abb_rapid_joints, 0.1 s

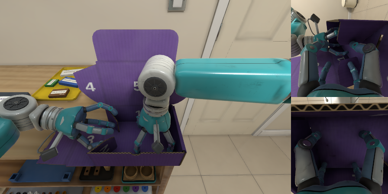R joints 50 14 -73 85 51 -84 33, 366 -25 14, 1 0 -100, 71 70 0, 109, tips 0 -62 123, 65 0 123, 0 60 123, -61 0 123. L joints 4 10 -6 86 84 -84 -44, 361 99 69, 0 -96 -28, -70 20 -68, 68, tips 0 41 123, 42 0 123, 0 -41 123, -42 0 123. Torso joints 606. Base. Head 0 40. Camera 160 0 350, 76 0 -64, 0 -100 0
T_ROB_R: MoveAbsJ [50.0,14.5,-72.9,84.7,50.9,-84.4,32.5], vmax, fine, tool0;
T_ROB_R: g_MoveTo 108.5;
T_ROB_R: Set_thumb [0.0,-61.6,123.2];
T_ROB_R: Set_index [64.6,0.0,122.5];
T_ROB_R: Set_middle [0.0,60.3,123.1];
T_ROB_R: Set_ring [-61.1,0.0,123.2];
T_ROB_L: MoveAbsJ [4.5,9.6,-5.9,86.4,83.7,-83.7,-43.9], vmax, fine, tool0;
T_ROB_L: g_MoveTo 68.4;
T_ROB_L: Set_thumb [0.0,40.6,123.0];
T_ROB_L: Set_index [41.8,0.0,123.0];
T_ROB_L: Set_middle [0.0,-41.2,123.1];
T_ROB_L: Set_ring [-41.7,0.0,123.0];
Set_torso [606.0];
Set_base [0.0,0.0,0.0];
Set_head [0.0,40.2];

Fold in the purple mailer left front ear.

T_ROB_R: MoveAbsJ [49.8,13.8,-73.3,82.8,51.5,-84.2,31.6], vmax, fine, tool0;
T_ROB_R: g_MoveTo 93.7;
T_ROB_R: Set_thumb [0.0,-61.1,123.3];
T_ROB_R: Set_index [61.6,0.0,123.5];
T_ROB_R: Set_middle [0.0,55.1,124.8];
T_ROB_R: Set_ring [-60.9,0.0,123.5];
T_ROB_L: MoveAbsJ [2.1,8.3,-7.6,89.5,82.1,-82.4,-42.8], vmax, fine, tool0;
T_ROB_L: g_MoveTo 68.8;
T_ROB_L: Set_thumb [0.0,40.1,123.0];
T_ROB_L: Set_index [42.1,0.0,123.1];
T_ROB_L: Set_middle [0.0,-41.6,123.2];
T_ROB_L: Set_ring [-41.5,0.0,122.6];
Set_base [0.1,0.0,0.0];
